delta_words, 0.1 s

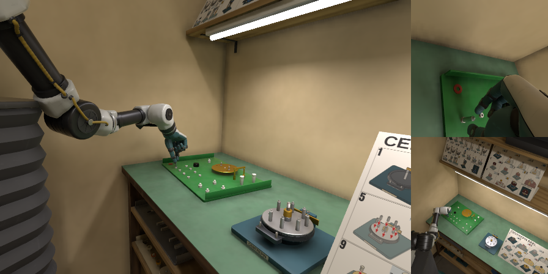R -114 274 928, 20 98 -4, 19 0 98, 8, tips 15 30 124, 15 63 125, 6 43 74, -10 40 66, -22 39 60. Base. Camera 323, 1 19 98, 100 -4 0

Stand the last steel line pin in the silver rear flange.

R down 10 close 1t500500500i500501500m500500499r500500500l500500500 B500500500
